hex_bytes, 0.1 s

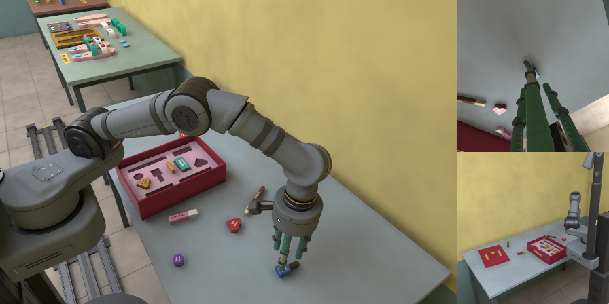R 142 685 448, -2 100 1, 57 1 -82, 49. Base. Camera 755, 0 63 78, 100 0 0

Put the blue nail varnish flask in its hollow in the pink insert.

80781B83A8008008009DB800800800
